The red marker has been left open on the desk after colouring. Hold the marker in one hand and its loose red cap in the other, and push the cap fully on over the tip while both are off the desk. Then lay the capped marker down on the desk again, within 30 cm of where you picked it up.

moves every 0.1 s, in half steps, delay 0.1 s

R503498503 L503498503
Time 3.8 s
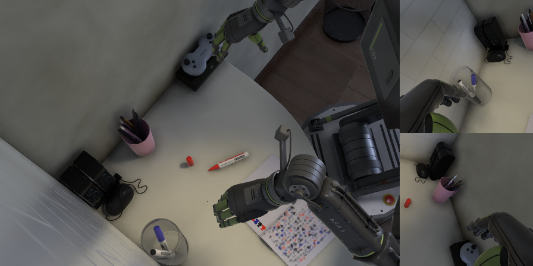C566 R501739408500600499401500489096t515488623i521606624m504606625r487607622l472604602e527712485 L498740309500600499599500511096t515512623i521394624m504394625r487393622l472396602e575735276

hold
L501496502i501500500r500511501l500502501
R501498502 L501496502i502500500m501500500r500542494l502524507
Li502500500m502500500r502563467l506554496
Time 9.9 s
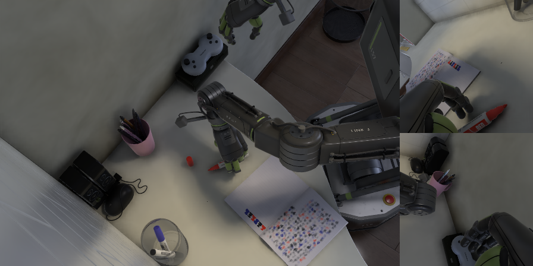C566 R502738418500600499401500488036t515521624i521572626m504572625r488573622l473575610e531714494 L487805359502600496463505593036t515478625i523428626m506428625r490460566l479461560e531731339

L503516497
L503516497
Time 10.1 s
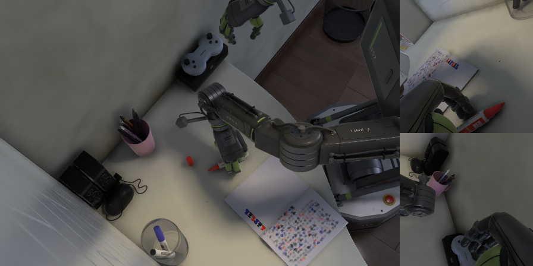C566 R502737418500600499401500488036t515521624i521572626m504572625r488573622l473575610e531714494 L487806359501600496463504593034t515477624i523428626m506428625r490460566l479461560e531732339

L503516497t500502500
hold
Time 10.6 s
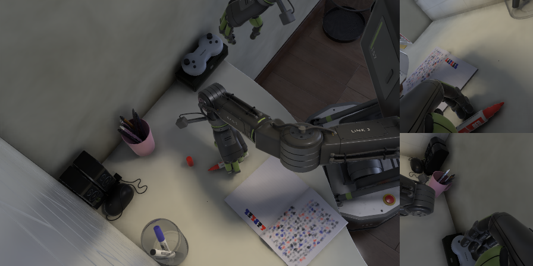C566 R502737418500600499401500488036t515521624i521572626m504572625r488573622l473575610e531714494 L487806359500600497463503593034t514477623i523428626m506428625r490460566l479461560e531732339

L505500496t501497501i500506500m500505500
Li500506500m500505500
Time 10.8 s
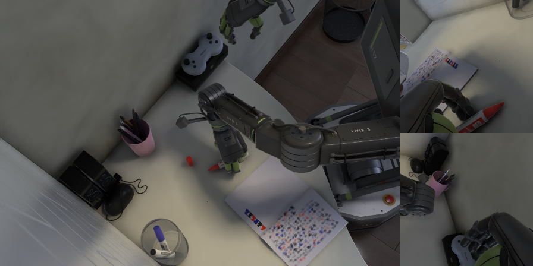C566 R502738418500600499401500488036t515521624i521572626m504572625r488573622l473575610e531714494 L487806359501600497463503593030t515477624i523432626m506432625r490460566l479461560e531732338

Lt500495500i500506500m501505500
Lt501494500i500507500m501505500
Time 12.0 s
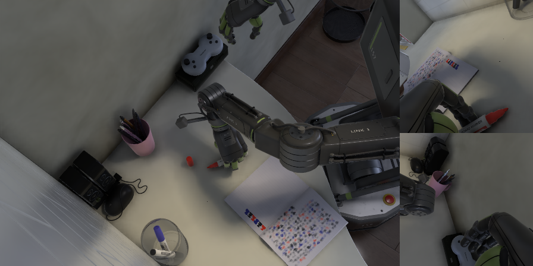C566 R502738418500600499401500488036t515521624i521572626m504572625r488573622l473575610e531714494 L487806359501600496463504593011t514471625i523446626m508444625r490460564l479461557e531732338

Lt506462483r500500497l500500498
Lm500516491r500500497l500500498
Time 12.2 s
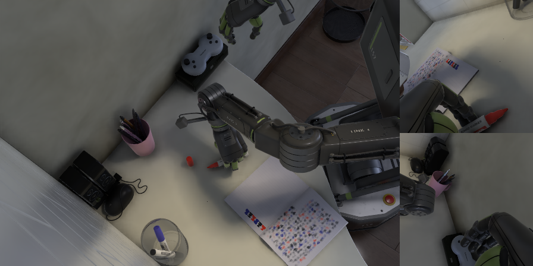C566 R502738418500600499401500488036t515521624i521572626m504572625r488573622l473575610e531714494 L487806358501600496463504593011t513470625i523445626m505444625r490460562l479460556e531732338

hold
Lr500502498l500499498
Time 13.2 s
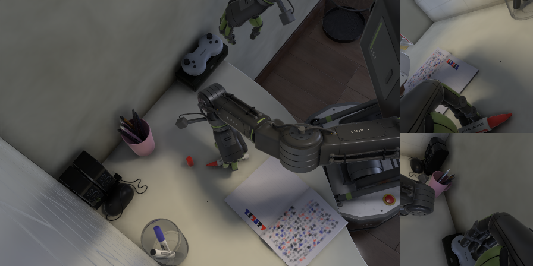C566 R502737418500600499401500488036t515521624i521572626m504572625r488573622l473575610e531714494 L487806358501600496463504593010t514471625i529448626m508444625r490462558l479459553e531732338

hold
L503490500
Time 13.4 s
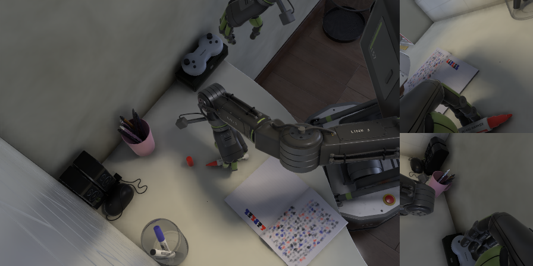C566 R502737418500600499401500488036t515521624i521572626m504572625r488573622l473575610e531714494 L487806358501600496463504593010t514471625i529448626m509444625r490462558l479459553e531732338

L503474500
L503448500
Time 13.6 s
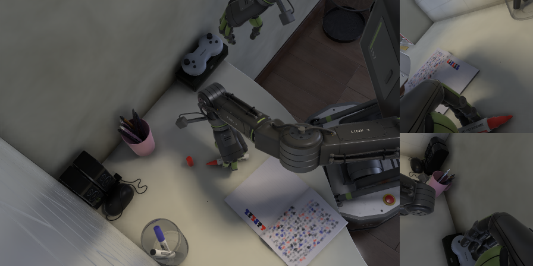C566 R502738418500600499401500488036t515521624i521572626m504572625r488573622l473575610e531714494 L487805358502600496463504593010t513472625i528449626m509444625r490462558l479459553e531732338

L504430499500502500500
L506430495501506502500e509452485
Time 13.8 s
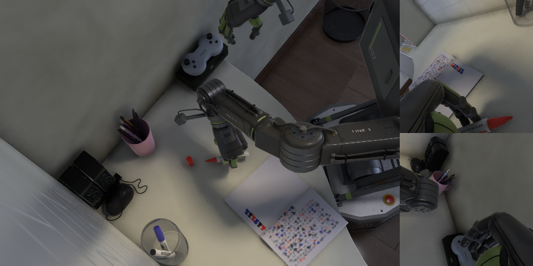C566 R502738418500600499401500488036t515521624i521572626m504572625r488573622l473575610e531714494 L487798359502600496463504593010t513472625i528449625m509444625r490462558l479459553e531729338

L505438491502510506500
L507454484505518509500
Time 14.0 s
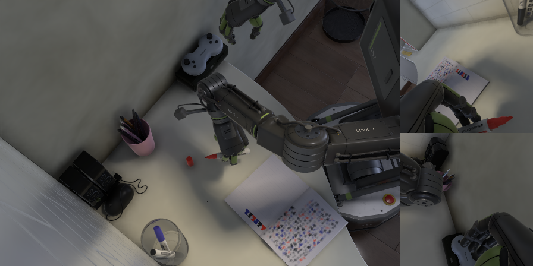C566 R502737418500600499401500488036t515521624i521572626m504572625r488573622l473575610e531714494 L487791358500600496466503594010t512472625i528449625m509444625r490462558l479459553e532724336

L512468477507526512500
L514478473510530515500
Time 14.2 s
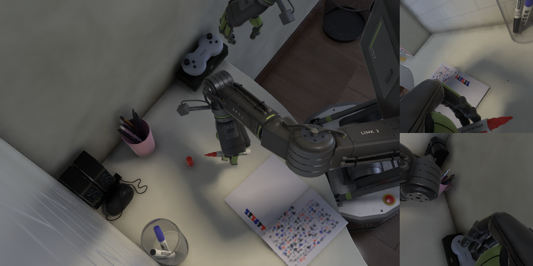C566 R502738418500600499401500488036t515521624i521572626m504572625r488573622l473575610e531714494 L488787356496600499474500597010t512472625i528449625m509444625r490462558l479459553e534719332

R502498496 L514480473510532515500
R495506488500498500500 L512480474510532515500
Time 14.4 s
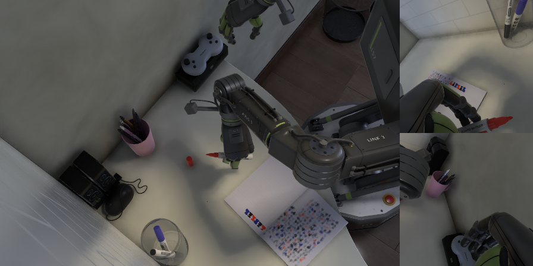C566 R502738418500600499401500488036t515521624i521572626m504572625r488573622l473575610e531714494 L489785354490599503486495599010t512472625i528449625m509444625r490462558l479459553e537715324

R488516479500494500500 L512480474508532516500
R475532463500490500500 L511480473508532516500e540480436
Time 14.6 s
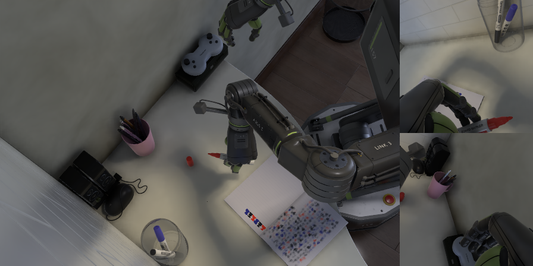C566 R501739416500600499401500487036t515521624i521572626m504572625r488573622l473575610e531714493 L490783351485599508498492600010t512472625i528449625m509444625r490462558l479459553e540713317

R462546448500488500500 L511480473510532515500e545486435
R459552438501486502500 L512480474510532515500e549492434
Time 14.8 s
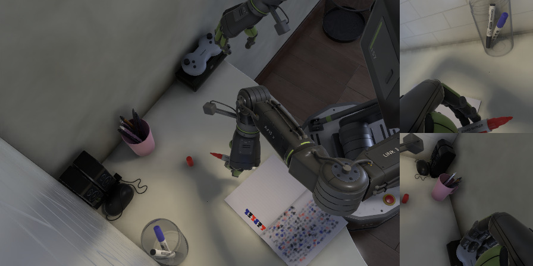C566 R498743412501600499401500483036t515521624i521572626m504572625r488573622l473575610e529716491 L491780348480597513512489599010t512472625i528449625m509444625r490462558l479459553e545711309

R458554436501484502500 L512482474510532515500e550498438
R458554436498484501500 L512482474508532516500
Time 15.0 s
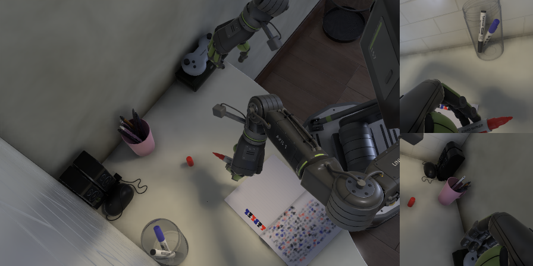C566 R493749405501600500403500477036t515521624i521572626m504572625r488573622l473575610e526719486 L492778346476595519524486596010t512472625i528449625m509444625r490462558l479459553e550710302

R458556439498484501500 L512480474508532516500
R458554439500484503500 L511480475510532515500
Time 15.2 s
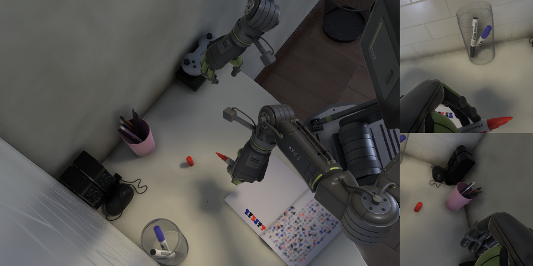C566 R488755398501600499404501472036t515521624i521572626m504572625r488573622l473575610e523722481 L493776343473593525537486592010t512472625i528449625m509444625r490462558l479459553e556710295

R456554437500484503500 L509480477511532517500
R456554437498484501500 L509480477510532518500
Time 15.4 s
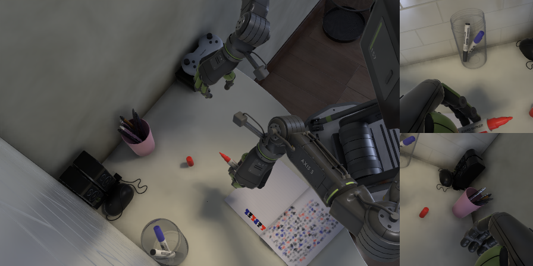C566 R483761391500600500406500466036t515521624i521572626m504572625r488573622l473575610e521726476 L494774340472590532549485586010t512472625i528449625m509444625r490462558l479459553e563712288

R456556437498484501500 L511480475508532516500
R458554439498484501500 L511480475510532515500
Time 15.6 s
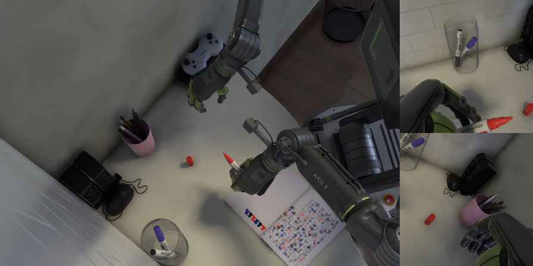C566 R478767384501600500408501460036t515521624i521572626m504572625r488573622l473575610e519729470 L495772337470587538560486579010t512472625i528449625m509444625r490462558l479459553e571715282

R456554440500484503500 L509480477511532517500
R456554440500484503500 L508480478510532518500e571530467
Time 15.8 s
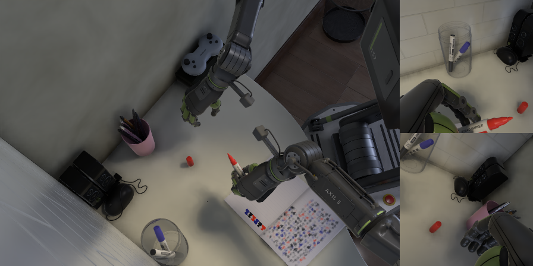C566 R473773377501600500411501455036t515521624i521572626m504572625r488573622l473575610e518732463 L496770335470584545570487570010t512472625i528449625m509444625r490462558l479459553e579718277

R456554440500484500500 L509480477510532518500e569526474
R457552442498484501500 L509478477510532515500
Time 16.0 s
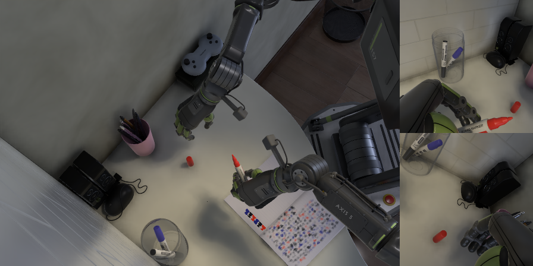C566 R468780370500600501414501449036t515521624i521572626m504572625r488573622l473575610e518736456 L496768332471581551579490561010t512472625i528449625m509444625r490462558l479459553e587722273

R461546446498486501500 L508480478510534515500
R471536459498490501500 L506480479508532516500
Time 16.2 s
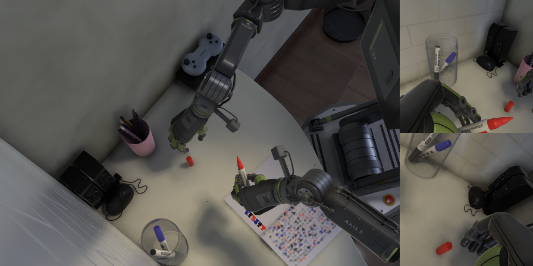C566 R464786363501600500417501444036t515521624i521572626m504572625r488573622l473575610e518739448 L497766329473577558586492550010t512472625i528449625m509444625r490462558l479459553e594725271

R481520474498492501500 L508480478508530516500
R491508489 L507484484507522512500
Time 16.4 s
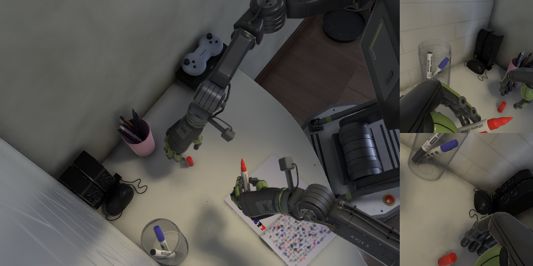C566 R461789359501600500419501441036t515521624i521572626m504572625r488573622l473575610e520741440 L498764327476574563592496539010t512472625i528449625m509444625r490462558l479459553e599728269

L504488492504514507500
L502494499501508504500
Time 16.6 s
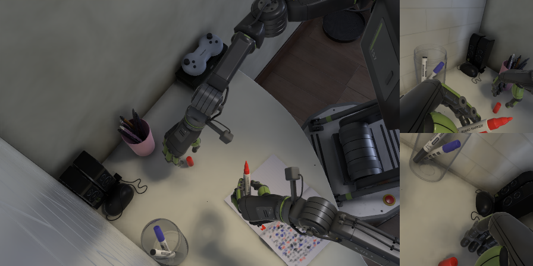C566 R460790358501600500420501440036t515521624i521572626m504572625r488573622l473575610e520742438 L499763325478571567595499532010t512472625i528449625m509444625r490462558l479459553e602730269

hold
hold
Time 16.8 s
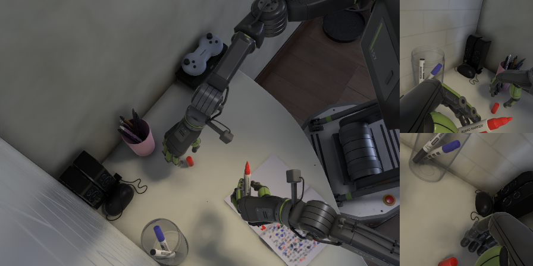C566 R460790358501600500420500440036t515521624i521572626m504572625r488573622l473575610e520742438 L499763325479571567595500530010t512472625i528449625m509444625r490462558l479459553e603730269

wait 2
L503496503
R501496504 L502496506
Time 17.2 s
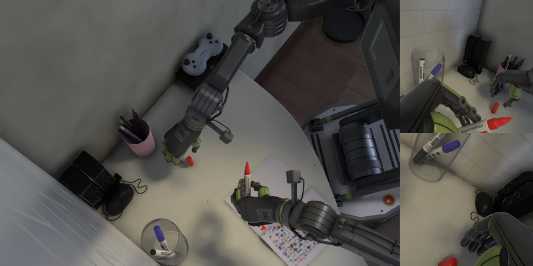C566 R460790358500600500420500440036t515521624i521572626m504572625r488573622l473575610e520742438 L499763325479571567595500530010t512472625i528449625m509444625r490462558l479459553e603730269

L502496506
hold
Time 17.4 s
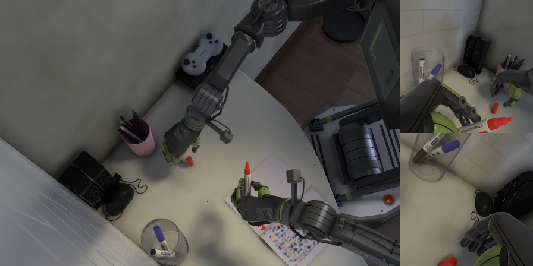C566 R460790358500600500420500440036t515521624i521572626m504572625r488573622l473575610e520742438 L499763325479571567595500530010t512472625i528449625m509444625r490462558l479459553e603730269

hold
R504508502
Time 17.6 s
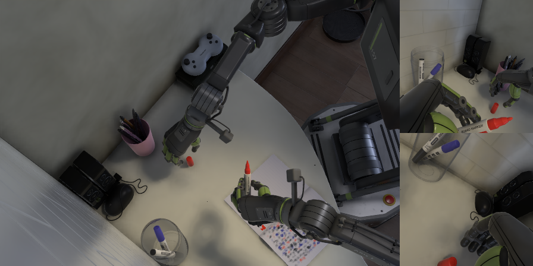C566 R460790358500600500420500440036t515521624i521572626m504572625r488573622l473575610e520742438 L499762325479571567595500530010t512472625i528449625m509444625r490462558l479459553e603730269

R507522502
R507534502
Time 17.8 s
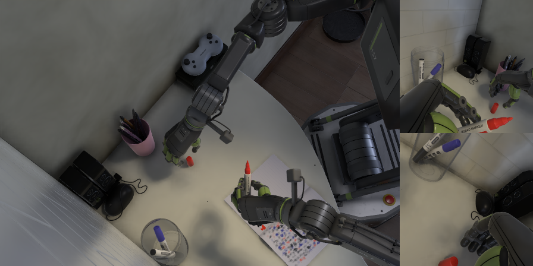C566 R460791358500600500420500440036t515521624i521572626m504572625r488573622l473575610e520743438 L499762325479571567595500530010t512472625i528449625m509444625r490462558l479459553e603730269

R507538502
R504534502
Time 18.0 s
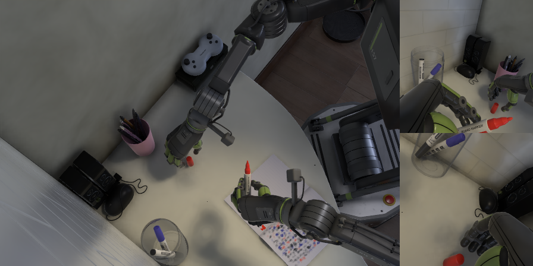C566 R460796358501600500420500441036t515521624i521572626m504572625r488573622l473575610e520745438 L499762325479571567595500530010t512472625i528449625m509444625r490462558l479459553e603730269

R503528503
R501520502
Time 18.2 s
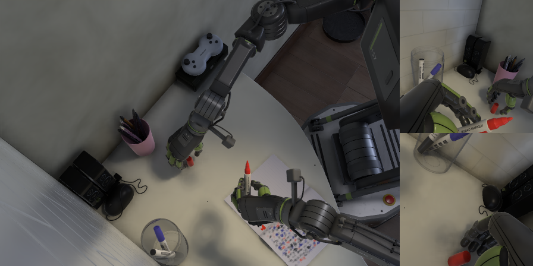C566 R461800358501600500420500441036t515521624i521572626m504572625r488573622l473575610e521747438 L499762325479571567595500530010t512472625i528449625m509444625r490462558l479459553e603730269

R501510502
R503504500
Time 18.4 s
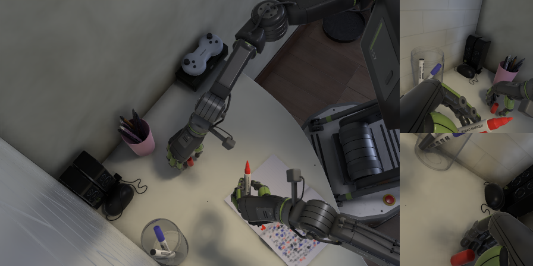C566 R460802358500600500420500441036t515521624i521572626m504572625r488573622l473575610e521748438 L499762325479571567595500530010t512472625i528449625m509444625r490462558l479459553e603730269

hold
hold
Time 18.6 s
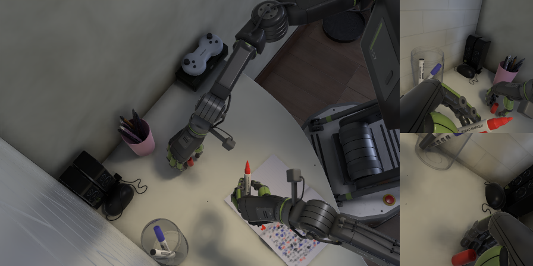C566 R461802358501600500420500441036t515521624i521572626m504572625r488573622l473575610e521748438 L499762325479571567595500530010t512472625i528449625m509444625r490462558l479459553e603730269

hold
Rt501510501i501495501m499495501
hold
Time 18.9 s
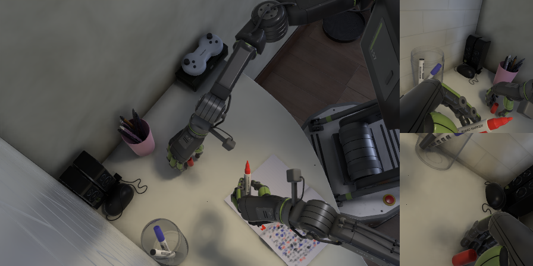C566 R461802358500600500420500441036t515521624i521572626m504572625r488573622l473575610e521748438 L499762325479571567595500530010t512472625i528449625m509444625r490462558l479459553e603730269

Rt501511500i501495500m500494500
Rt502514498i500493499m500493499
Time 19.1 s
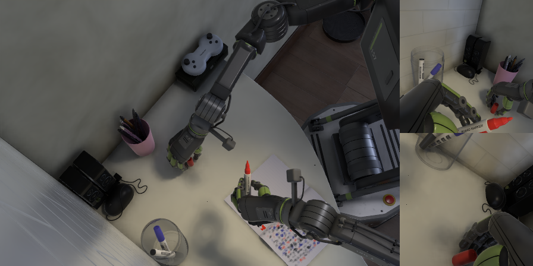C566 R461802358500600500420500441024t516529625i522568627m503568626r488573622l473575610e521748438 L499762325479571567595500530010t512472625i528449625m509444625r490462558l479459553e603730269

Rt502512498i500493499m500493499
Ri499494499m500493499
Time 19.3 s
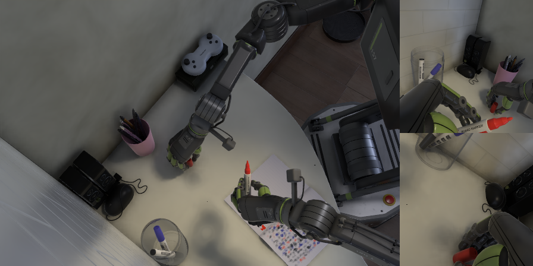C566 R461802358500600500420500441012t517537624i522564626m503564625r488573622l473575610e521748438 L499762325479571567595500530010t512472625i528449625m509444625r490462558l479459553e603730269

Rt501511497i499494499m501493498
Rt500518495i499493499m501493498
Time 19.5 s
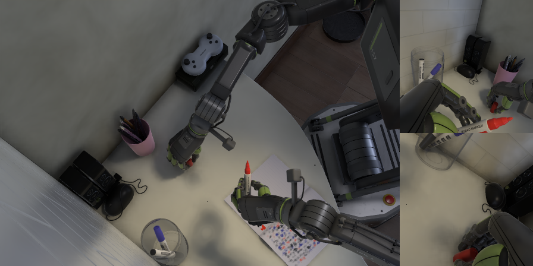C566 R461802358500600500420500441010t517537625i522563626m503562626r488573622l473575610e521748438 L499762325479571567595500530010t512472625i528449625m509444625r490462558l479459553e603730269

Rt500519494
Rt498519493m501493498
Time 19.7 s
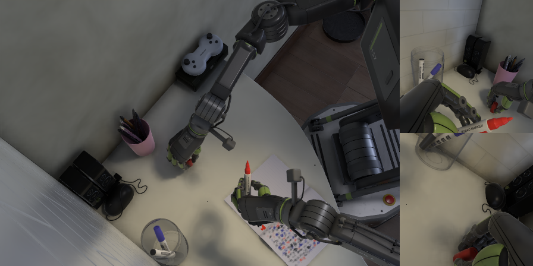C566 R461802358500600500420500441009t518539625i522564627m503562626r488573622l473575610e521748438 L499762325479571567595500530010t512472625i528449625m509444625r490462558l479459553e603730269

Rt497518493
Rt496516494i499491498
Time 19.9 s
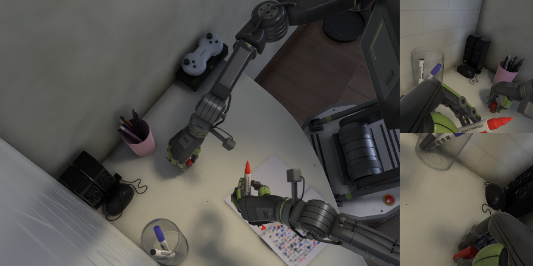C566 R461802358500600500420500441008t518540625i522564627m503563627r488573622l473575610e521748438 L499762325479571567595500530010t512472625i528449625m509444625r490462558l479459553e603730269

R503498503
R503488503
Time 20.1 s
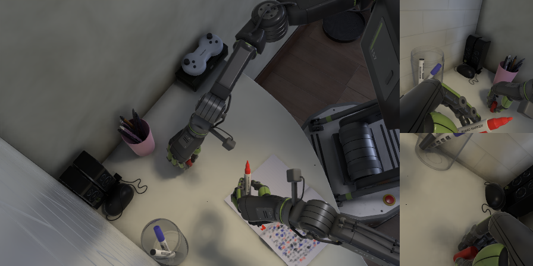C566 R461802358500600500420500441009t516540625i522564627m503563627r488573622l473575610e521748438 L499762325479571567595500530010t512472625i528449625m509444625r490462558l479459553e603730269

R503476503
R504456505497502500500
